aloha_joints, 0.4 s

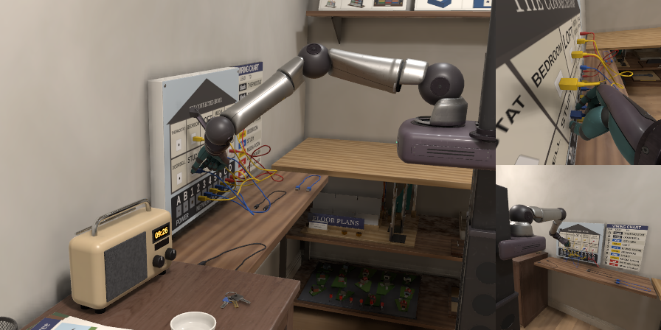R joints 2 82 49 62 70 -85 1, 730 82 210, 65 -12 -75, -19 -98 -1, 15, tips 14 26 124, 15 69 125, 6 44 72, -10 40 66, -22 40 58. Torso joints 867. Base. Camera 57 1600 624, 31 -92 -24, -95 -32 1
[0.031, 1.422, 0.861, 1.089, 1.230, -1.485, 0.018, 0.15, 0.014, 0.026, 0.124, 0.015, 0.069, 0.125, 0.006, 0.044, 0.072, -0.010, 0.040, 0.066, -0.022, 0.040, 0.058, 0.867, 0.000, 0.000, 0.000]

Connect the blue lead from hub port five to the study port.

[0.031, 1.423, 0.861, 1.087, 1.230, -1.485, 0.017, 0.13, 0.017, 0.027, 0.125, 0.015, 0.066, 0.125, 0.006, 0.044, 0.074, -0.010, 0.040, 0.066, -0.021, 0.039, 0.060, 0.867, 0.000, 0.000, 0.000]
